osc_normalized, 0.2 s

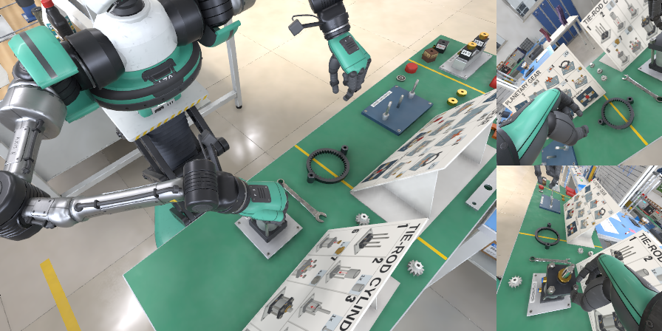R 514 -26 164, -14 7 -99, 50 86 -1, 9, tips 15 30 124, 15 64 125, 7 44 75, -10 40 66, -21 39 60. L 423 320 214, 1 1 -100, -100 9 0, 10, tips 15 -29 124, 15 -64 126, 6 -43 74, -10 -40 66, -22 -39 60. Base. Camera 756 -223 733, -50 34 -80, 65 76 -8

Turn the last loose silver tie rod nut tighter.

[0.002, -0.001, -0.047, -0.006, -0.002, -0.009, 0.81, 0.000, 0.000, 0.000, 0.000, 0.000, 0.000, 0.000, 0.000, 0.000, 0.000, 0.000, 0.000, 0.000, 0.000, 0.000, 0.000, 0.000, 0.000, 0.000, 0.000, 0.000, 0.80, 0.000, 0.000, 0.000, 0.000, 0.000, 0.000, 0.000, 0.000, 0.000, 0.000, 0.000, 0.000, 0.000, 0.000, 0.000, 0.000, 0.000, 0.000]
